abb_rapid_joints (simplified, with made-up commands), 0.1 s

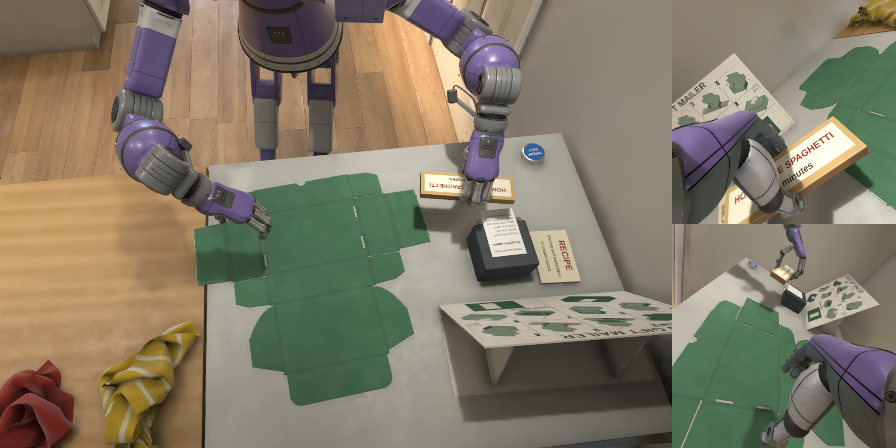R joints 69 21 -33 94 69 -92 -39, 499 -40 142, 0 0 -100, 10 100 0, 75, tips 15 2 124, 21 92 125, 4 92 125, -12 93 122. L joints 6 50 36 119 62 -78 -2, 396 431 148, 3 -1 -100, -100 8 -3, 55, tips 15 -9 124, 21 -79 125, 4 -79 125, -12 -79 122. Torso joints 445. Base. Camera 949 181 1030, -45 -3 -89, -5 100 -1
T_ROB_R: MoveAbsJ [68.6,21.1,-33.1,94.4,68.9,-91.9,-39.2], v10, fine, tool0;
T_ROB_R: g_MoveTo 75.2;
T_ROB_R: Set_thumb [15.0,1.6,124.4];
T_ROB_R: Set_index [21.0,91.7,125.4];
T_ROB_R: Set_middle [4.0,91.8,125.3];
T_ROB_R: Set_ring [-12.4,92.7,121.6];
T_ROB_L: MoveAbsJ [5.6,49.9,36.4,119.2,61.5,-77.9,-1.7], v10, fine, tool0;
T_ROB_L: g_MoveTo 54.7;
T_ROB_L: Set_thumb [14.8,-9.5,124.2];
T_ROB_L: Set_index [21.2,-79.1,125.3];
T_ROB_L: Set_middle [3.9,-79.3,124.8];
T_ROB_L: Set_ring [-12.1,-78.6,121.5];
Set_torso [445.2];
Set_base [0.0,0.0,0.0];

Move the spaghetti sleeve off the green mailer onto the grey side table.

T_ROB_R: MoveAbsJ [68.6,21.1,-33.1,94.3,68.9,-91.8,-39.3], v300, fine, tool0;
T_ROB_R: g_MoveTo 75.4;
T_ROB_R: Set_thumb [15.2,1.4,124.3];
T_ROB_R: Set_index [21.0,92.0,125.1];
T_ROB_R: Set_middle [4.0,92.3,125.3];
T_ROB_R: Set_ring [-12.5,92.8,121.7];
T_ROB_L: MoveAbsJ [5.7,50.1,36.1,119.1,61.5,-77.9,-1.6], v300, fine, tool0;
T_ROB_L: g_MoveTo 40.0;
T_ROB_L: Set_thumb [14.8,-32.6,121.2];
T_ROB_L: Set_index [20.8,-64.8,123.2];
T_ROB_L: Set_middle [4.0,-73.7,123.7];
T_ROB_L: Set_ring [-12.2,-75.5,121.3];
Set_base [1.6,-5.0,5.5];
